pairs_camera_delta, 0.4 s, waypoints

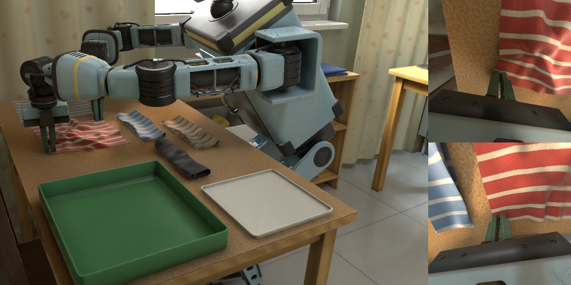R -376 -84 1385, -5 92 40, -77 22 -60, 6. L -444 13 1153, -3 92 39, 91 -14 40, 6. Base. Camera 506, 5 -92 -40

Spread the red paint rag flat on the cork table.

R: position x=+9 y=-1 z=+10 rotation rx=+0.1 ry=+5.9 rz=+2.1 grip=+2 | L: position x=+0 y=+8 z=-10 rotation rx=+0.2 ry=-4.0 rz=-1.6 grip=+2
